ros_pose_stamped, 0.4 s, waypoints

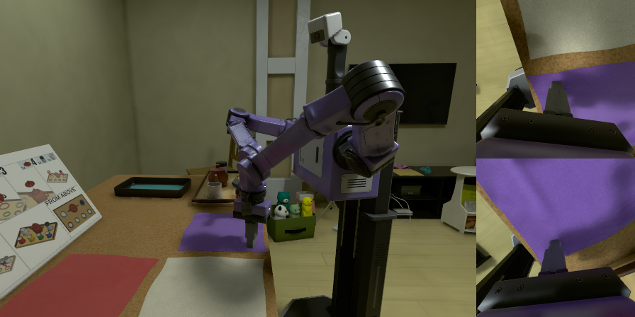R 365 55 14, 4 4 -100, 84 -54 1, 0. L 400 234 14, 3 4 -100, 84 -54 1, 0. Base. Camera 547 900 410, -16 -96 -22, -99 17 -1
right_pose: {position: {x: 0.3651, y: 0.0550, z: 0.0138}, orientation: {x: -0.878, y: -0.477, z: -0.027, w: 0.007}}
right_gripper: {position: 0.0000}
left_pose: {position: {x: 0.4000, y: 0.2342, z: 0.0137}, orientation: {x: -0.877, y: -0.480, z: -0.023, w: 0.009}}
left_gripper: {position: 0.0000}
base: {forward: 0.0000, left: 0.0000, turn_left: 0.000}

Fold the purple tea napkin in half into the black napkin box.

right_pose: {position: {x: 0.3477, y: 0.0600, z: 0.0098}, orientation: {x: -0.881, y: -0.473, z: -0.023, w: 0.010}}
left_pose: {position: {x: 0.3825, y: 0.2392, z: 0.0097}, orientation: {x: -0.877, y: -0.480, z: -0.020, w: 0.012}}
